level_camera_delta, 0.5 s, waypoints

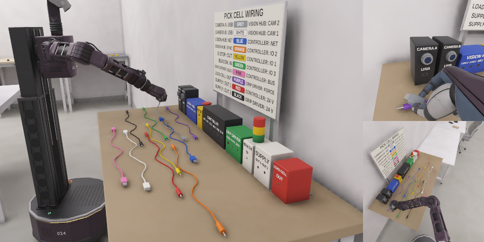R -108 358 1520, 21 81 55, 94 -1 -35, 5, tips 15 27 105, 13 52 105, 6 38 53, -9 36 47, -18 35 43. Base. Camera 417, -1 30 95, 100 2 0

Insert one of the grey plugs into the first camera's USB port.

R500500500500500500495t501508498i502491497r500500500l501499500 B506533487
